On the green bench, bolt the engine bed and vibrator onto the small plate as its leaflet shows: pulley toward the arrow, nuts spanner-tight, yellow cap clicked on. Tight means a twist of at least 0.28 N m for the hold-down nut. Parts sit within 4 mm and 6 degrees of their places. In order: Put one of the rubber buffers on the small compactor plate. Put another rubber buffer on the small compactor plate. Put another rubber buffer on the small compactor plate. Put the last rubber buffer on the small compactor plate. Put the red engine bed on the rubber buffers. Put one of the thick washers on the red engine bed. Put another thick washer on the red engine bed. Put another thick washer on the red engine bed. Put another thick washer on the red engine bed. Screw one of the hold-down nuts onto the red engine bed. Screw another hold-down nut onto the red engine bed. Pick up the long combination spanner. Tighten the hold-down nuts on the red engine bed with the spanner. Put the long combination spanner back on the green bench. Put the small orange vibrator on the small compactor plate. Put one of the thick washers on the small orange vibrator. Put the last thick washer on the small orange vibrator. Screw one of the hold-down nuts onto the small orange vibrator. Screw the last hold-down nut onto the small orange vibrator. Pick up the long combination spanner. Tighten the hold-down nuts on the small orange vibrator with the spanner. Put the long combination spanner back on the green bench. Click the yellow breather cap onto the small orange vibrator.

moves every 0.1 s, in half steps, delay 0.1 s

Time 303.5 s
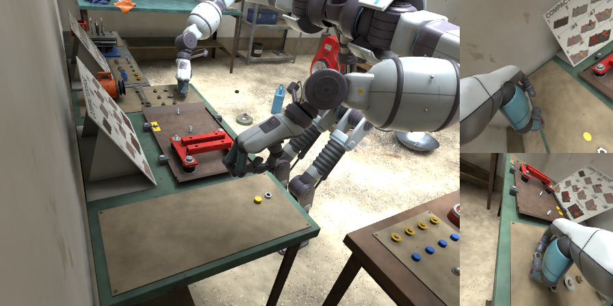C535 R461651580500600500494500400005t524538633i527573635m509554583e513539687 L524607385499600500593501537016t524467633i526416635m509446593e662537380

hold
hold
R500496500
R500490500
R500484500
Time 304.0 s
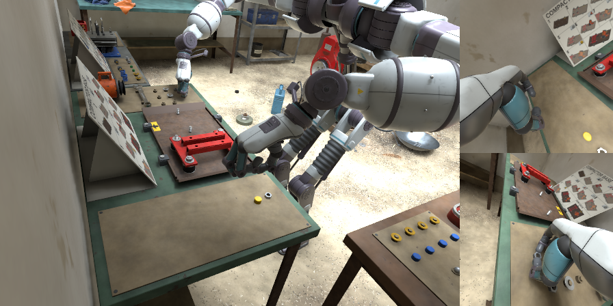C535 R461650581500600500494500400005t524539633i527573636m509555581e513539687 L524607385499600500593501537016t524467633i526416635m509446593e662537380

R501480498
R500474491
R501468478500502500500
R502470451500510500500
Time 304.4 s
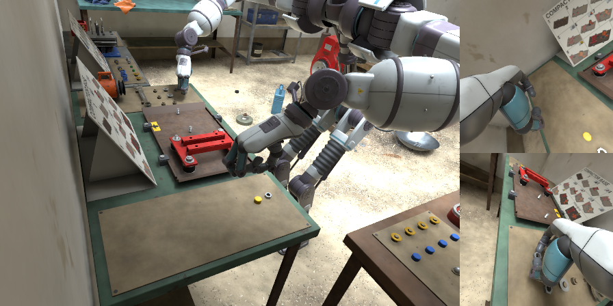C535 R461645579500600500494500400005t524539633i527573636m509555581e515538689 L524607385499600500593501537016t524467633i526416635m509446593e662537380

R501476425500516500500
R502482407500520500500
R502488398500522500500e439492450
R504490395499524502500e435494440
